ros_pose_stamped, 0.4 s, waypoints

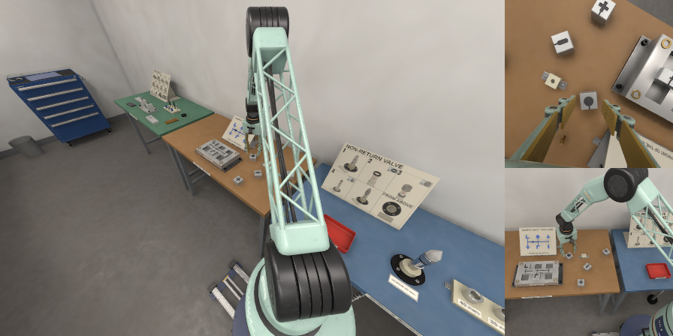R 677 -576 74, 0 0 -100, 94 35 0, 68. Camera 35 148 819, 49 -54 -69, -74 -67 0
pose: {position: {x: 0.6768, y: -0.5758, z: 0.0738}, orientation: {x: -0.570, y: -0.821, z: 0.000, w: 0.000}}
gripper: {position: 0.0683}

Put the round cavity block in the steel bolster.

pose: {position: {x: 0.6763, y: -0.5759, z: 0.0804}, orientation: {x: -0.473, y: -0.881, z: 0.000, w: -0.001}}
